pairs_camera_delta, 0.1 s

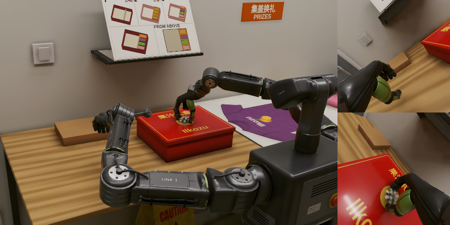R 66 24 1620, -3 93 37, -77 -26 58, 43, tips 15 16 125, 24 74 126, 7 74 126, -10 41 63, -21 39 57. L -219 82 1424, -21 73 65, 43 66 -62, 40, tips 15 -20 124, 21 -74 125, 4 -75 125, -12 -75 121, -28 -77 109. Base. Camera 731, 4 -93 -37

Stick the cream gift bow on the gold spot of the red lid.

R: position x=+0 y=+0 z=+0 grip=+26 thumb thumb_x=+0 thumb_y=-11 thumb_z=+0 index index_x=+0 index_y=+14 index_z=+0 middle middle_x=+0 middle_y=+18 middle_z=+0 ring ring_x=+0 ring_y=+0 ring_z=+2 little little_x=+0 little_y=+0 little_z=+2 | L: position x=+0 y=+0 z=+0 grip=+1 thumb thumb_x=+0 thumb_y=+0 thumb_z=+0 index index_x=+0 index_y=+0 index_z=+0 middle middle_x=+0 middle_y=+0 middle_z=+0 ring ring_x=+0 ring_y=+0 ring_z=+0 little little_x=+0 little_y=+1 little_z=+0
